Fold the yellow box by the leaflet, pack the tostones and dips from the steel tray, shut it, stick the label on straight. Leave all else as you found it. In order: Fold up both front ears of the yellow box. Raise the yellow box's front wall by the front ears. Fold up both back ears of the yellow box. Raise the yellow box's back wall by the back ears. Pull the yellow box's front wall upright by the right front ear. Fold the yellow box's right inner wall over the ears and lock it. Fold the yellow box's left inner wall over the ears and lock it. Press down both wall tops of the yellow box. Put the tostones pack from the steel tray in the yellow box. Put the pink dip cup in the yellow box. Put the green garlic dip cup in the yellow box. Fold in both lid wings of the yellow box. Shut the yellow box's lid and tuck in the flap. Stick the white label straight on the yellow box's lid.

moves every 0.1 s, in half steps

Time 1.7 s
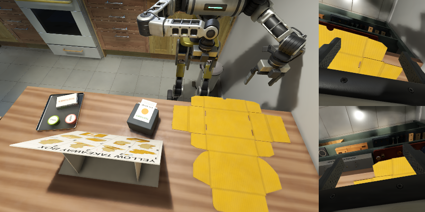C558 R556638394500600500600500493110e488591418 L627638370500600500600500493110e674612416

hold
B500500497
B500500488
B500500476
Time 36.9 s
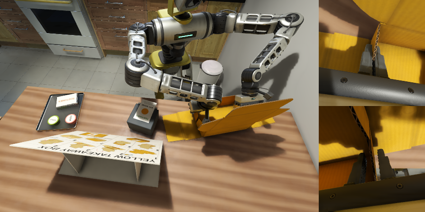C558 R549659341495597525402500481022e483595344 L611657328511576436401500483002e648588413

R500458500
R497422494500502500497
R481422485493502493500
R463448475487504488496 L501516501
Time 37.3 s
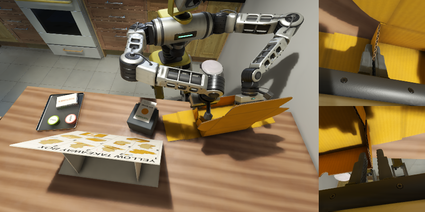C558 R547645339499598521402503482015e480589345 L610657328511576435401500483002e648588413

R444474463478504482500
R434490453474506478496
R428496451473506477500e389498524
R427496449473506477497e392504532
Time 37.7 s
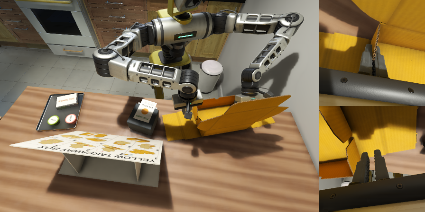C558 R532643329515599502402516484007e458587348 L610657328510576435401500484002e648588414

R428496451473506477500e393514539 L504516501493498504500
R428496451473506477500e399522545 L507516501493498510500
R428494451473506477500e404526552 L507516501492498514500
R430496452475506476493e414526556 L507516501492498514500
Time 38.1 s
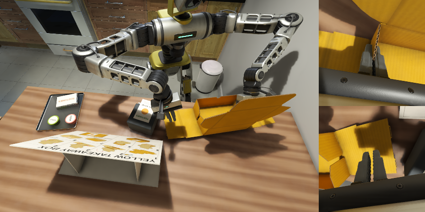C558 R517641319533593481406530484000e436591358 L611657328504575434402491484002e650590416

R438508458477506478500e426532554 L507516501492498514500
R454526467481504479500 L507516501492498514500
R481554482490502482500 L506516500493498510500
R506570494497502486500
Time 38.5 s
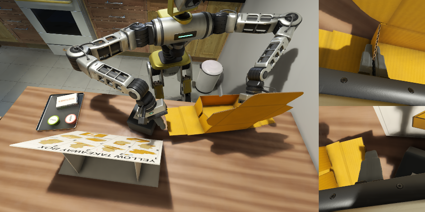C558 R509649313545584470411542483000e423599367 L612657328498574433403483484002e652591420

R524552501501500490500 L503518500
R531520505501500493500 L503516500496496499500
R528500505501500493500 L500516500497496492500
R527496506503500491500 L497516500498498482500
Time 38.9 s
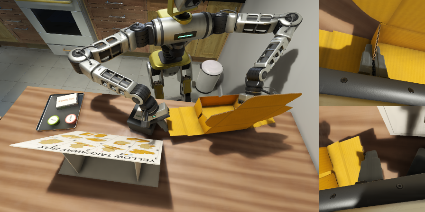C558 R513653314550582470413547484000e424601366 L612657328502575434402488483002e651591419

R533490509504498490500 L494516497498498476500
R534486508504498490500 L494516497497500480500
R536472506503498491500 L497516497496500490500
R540462508501500493510 L500516497494500497500
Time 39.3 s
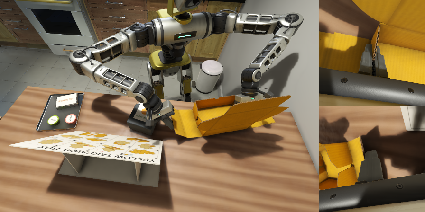C558 R520649315555578472417553484000e426601365 L611657328511576436401499483002e649589414

R544458512500500497507e524478481 L501514499
R548462516500500503505e531472477 Le501508499
R551466519500500506500e538472472
R556470520499498507529
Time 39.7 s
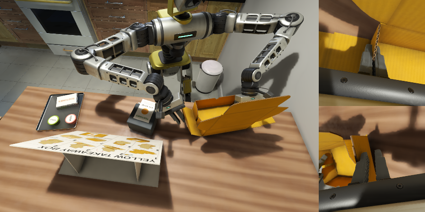C558 R530640318554579472416552484028e432596360 L610657328510576436401500484002e648588414

R561482520499498510500
R561488514499500513522
R561496511497500514500
R561502511497500514500
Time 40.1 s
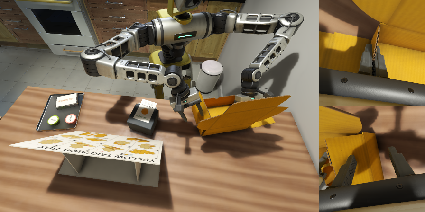C558 R543638322546584471411543483062e445591353 L610657328510576436401499484002e648588414

R561512511497500514500
R560518510497500511514e570482479
R553522509497500509500
R545524507499500507494
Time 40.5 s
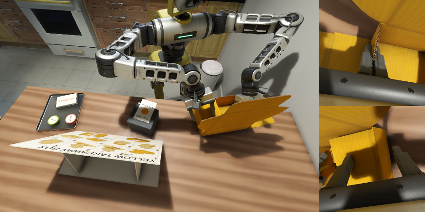C558 R554642324539587469408535483073e460587348 L610657328510576436401499483002e648588414

R533532506499498513500
R521538504498498517496
R511536503496500521500
R503534500495500526497
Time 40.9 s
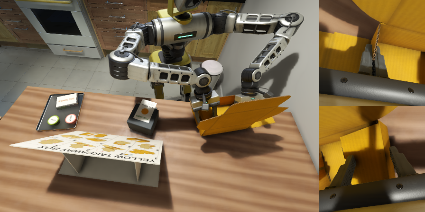C558 R558649325527590467404522482062e471588346 L610657328510576436401499483002e648588413

R497530497495500526500
R493526496496500524495
R490522496496500524500
R489520497495500523497
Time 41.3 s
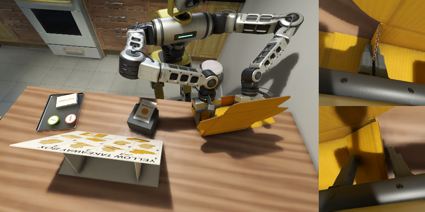C558 R557654324511593464402504481054e480587346 L610657328510576436401500483002e648588413

R487520496496500521500
R484516496496500518500
R489510497497500511500
hold
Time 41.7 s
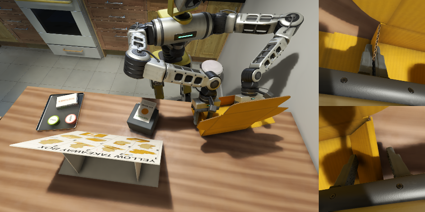C558 R554656324502592462402494481054e484587346 L610657328510576436401499483002e648588413

hold
hold
R494506497499500510495
R490508496499500516488
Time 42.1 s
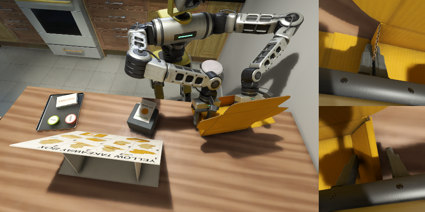C558 R554657324498592461402489481043e485586346 L610657328510576436401499484002e648588413

R494506497497500511500
R501504499
hold
hold
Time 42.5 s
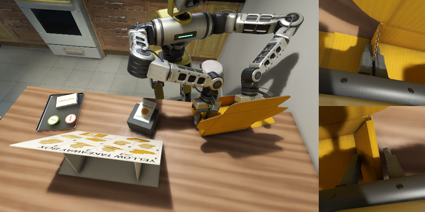C558 R554657324495592460403486481042e487586346 L610657328510576436401499483002e648588413

hold
R501502499501500501479
hold
R499502499
hold
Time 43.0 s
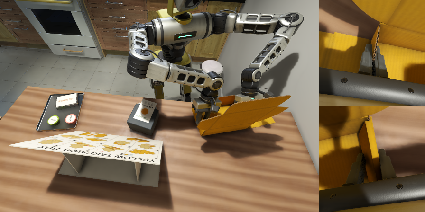C558 R554657324496592461403488481026e487587346 L610657328510576436401499483002e648588414

R499504499499500504493
hold
hold
R501504499499500507490
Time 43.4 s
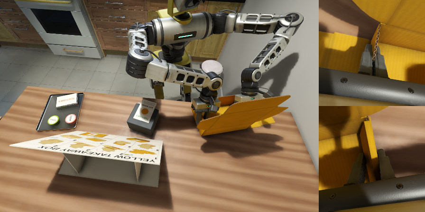C558 R553657324497592461402489481023e486587346 L610657328510576436401499483002e648588414

R500504500499500507490
R500506500497500506490
R500506500500500500490
R499506499501500493491
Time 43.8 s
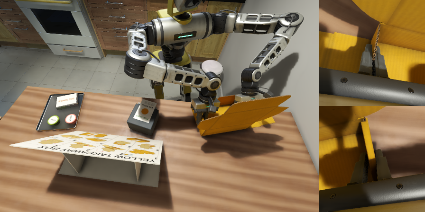C558 R553657323499592462402492482013e484587346 L610657328511576436401499483002e648588414

R500504500501500490493
R500502500501500490495
R500504500500500494495
hold
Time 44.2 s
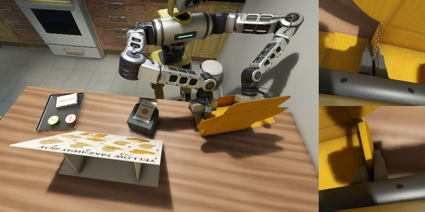C558 R553657324507593463402500482009e479588345 L610657328511576436401500483002e648588413

R500502500
hold
R500504500500498500508
R501508499
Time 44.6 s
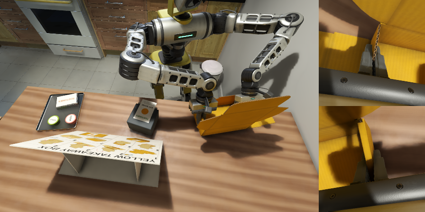C558 R553657324506593463402499482009e480588345 L610657328510576436401500483002e648588413

R501512499
R500516500
R500520500
R501524501500498500500e501506499 L501512499491500497500
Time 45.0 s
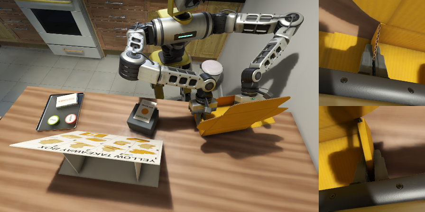C558 R553658323507593463402500482010e479588345 L610658328511577437401500483002e648588413

R501526501500498500508e506502500
Re504508498
hold
hold
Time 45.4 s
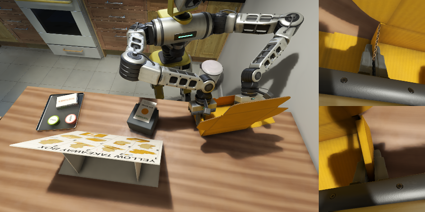C558 R553660323507592462402500482010e480589345 L610658328511577437401500483002e648588413

hold
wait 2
R501506501503498500490 L503502497491500497520
R500502500 L501488499
R496502493 L497450494491498497500
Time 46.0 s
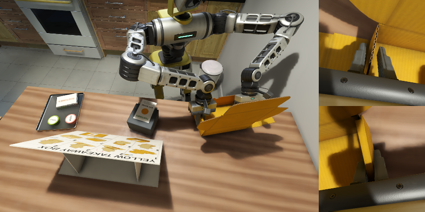C558 R553660324507593463402500481009e480589345 L610657328511576436401500483022e648588414

R488502486500496500500 L496416490494496500497e496464513
R481502479500496500500 L510424493502496507500e500464523
R478502476500496500500 L530454501507498513495e511482532
R478502474500496500500 L551482510510498521500
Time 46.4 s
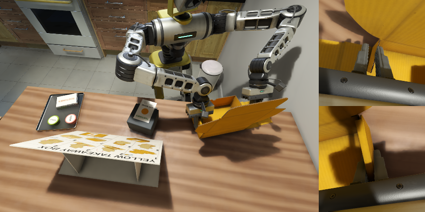C558 R549660320508593463402500478009e476589345 L612643327509577437402496481014e649582418

R475502471500494500500 L563498516513498527495
R475502471501494496500 L567506520515498528500
R472500471503496491500 L568508521516500527500
R474500472503496489500 L567508525516500527500
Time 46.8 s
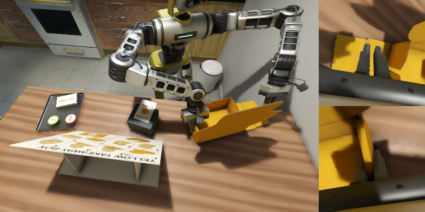C558 R544660314512593464403503474009e468590345 L627643331494584446405478478009e654587429

R477502475504496487500 L564508525513500527492
R481504479504496487500 L557522524512500525500
R483508483503498489500 L544540520510500524500
R488508489 L520564511505500521500
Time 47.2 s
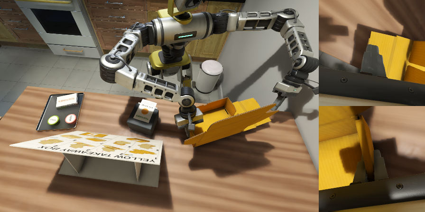C558 R540660309522592467405512472009e460593347 L639647337477585453411463476000e657593434

L497576500499500516500
L479554493497500509500e500514492
L469520489497500506500e497498489
R500510497499498507500 L469490489499500507500
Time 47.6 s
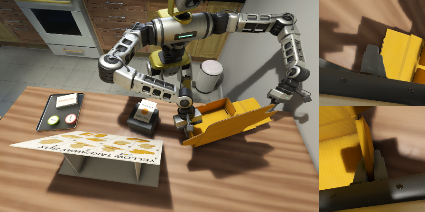C558 R539660309522592467405513472009e459593347 L636658336470582452414455476000e657597432

R501510499497498514500 L473478494499500510500
R509510503495500517500e535484495 L472470492499500510500
R509510503496500516500 L467466491497500509500
L463460490497502509500
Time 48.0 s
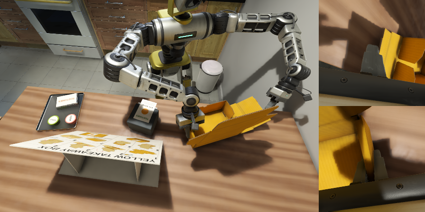C558 R539660308511593464404500471009e466590346 L630652334465580451417449476000e657596432

L463458490499502507510
L456460491500500503507
L450464491500500497507
L449468493501500496500
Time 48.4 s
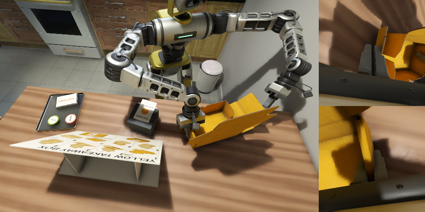C558 R539660308511593464404500471009e466590346 L621643333463579450418447477013e656592430

L446470493503500494528
L439482491504502490500
L439490486504502487522
L442496483505500486500
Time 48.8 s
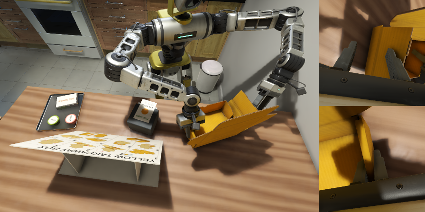C558 R539660308511593464404500471009e466590346 L609638331469582452415453476062e652586424

L442504483505500486500e466460451
L440512482504500487500e465468450
L443518481501500490514e466480451
L449522484501500493500e469486457
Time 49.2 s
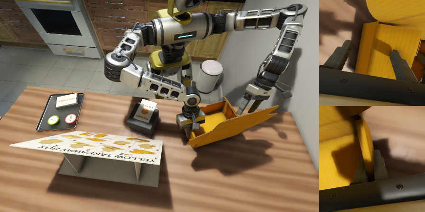C558 R539660308511593464404500471009e466590346 L597640327477586454411462474075e645580413

L456524488503502491493e469488460
L469532489504502487500e468490461
L481538493505500483493
L493536496507500479500
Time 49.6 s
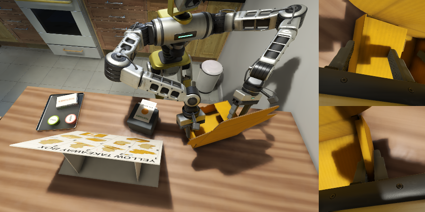C558 R539660308511593464404500471009e466590346 L590646325485589457408471474064e638577405

L499534499507500476500
L503530500507500476500
L507526501508500477493
L511522500508500477500
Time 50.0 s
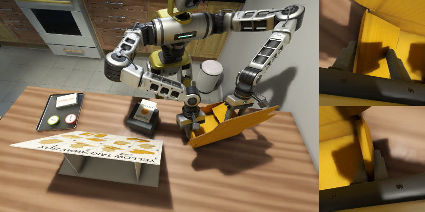C558 R540660308511593464404500471009e466590346 L590652325501592461404489473057e632575399

L513522501507500476497
L514520503507500479500
L518518504507500481495e486506486
L518514504507500481500e490510487
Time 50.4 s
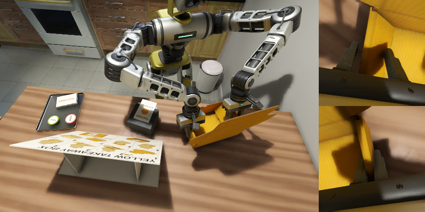C558 R540660309511593464404500471009e466590346 L593656326515593465404505473050e627575395

L517510502505500483500e490508487
L510508501503500489500
hold
hold
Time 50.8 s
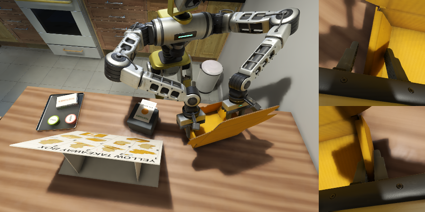C558 R540660309511593464404500471009e466590346 L595657327523592467405514473050e625576393

hold
L499502499500500500493
L494502497500500500472
hold
hold
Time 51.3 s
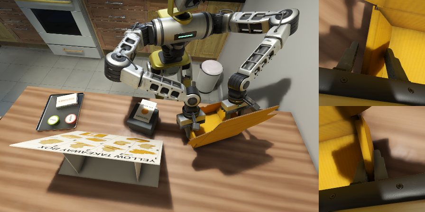C558 R540660309511593464404500471009e466590346 L594657326523592467405514473050e625576393

hold
hold
hold
hold
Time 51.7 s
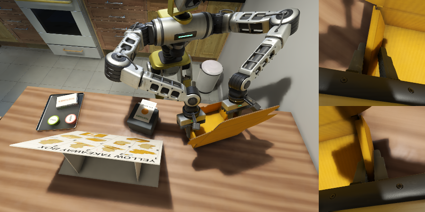C558 R540660309511593464404501471009e466590346 L594657326521592467404512473025e625576393

L503504500501500496493
hold
hold
L501504499503500494490
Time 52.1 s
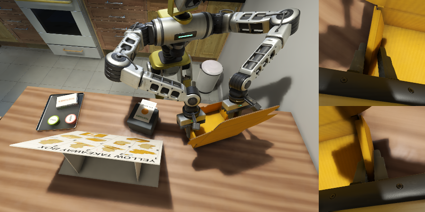C558 R540660309511593464404501471009e466590346 L594657326520592467404511473022e626576394

L501504499503500494490
L501506499503500494490
L503506500500500500490
L503506500499500507491
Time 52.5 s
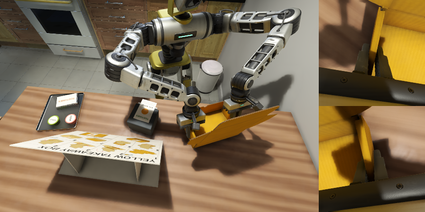C558 R540660308511593464404500471009e466590346 L595657326517592466404507472011e628576395

L503504500497500511494
L503502500496500510495
L503502500499500504495
hold
hold
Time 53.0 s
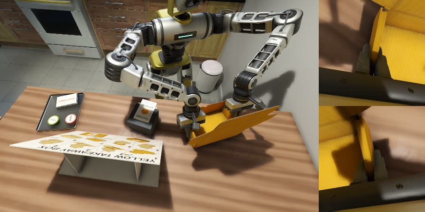C558 R540660309511593464404500471009e466590346 L595657326511593464404500472009e631578397

L503506500500502500508
L503512500
L501516499
L501522499
